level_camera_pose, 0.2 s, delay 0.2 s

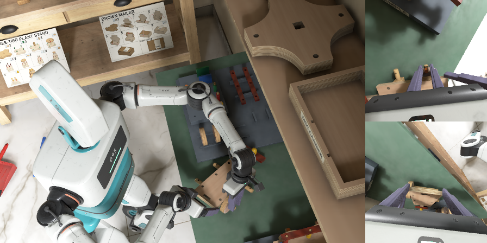R -108 1500 696, 34 86 38, -74 0 67, 110. L 4 1519 685, -16 97 -17, -65 -24 -72, 24. Base. Camera 1587, -10 81 57, 99 12 0
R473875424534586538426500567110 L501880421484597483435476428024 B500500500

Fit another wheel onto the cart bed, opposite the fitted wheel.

R473875424535586538426500567100 L502871426485597483439478424064
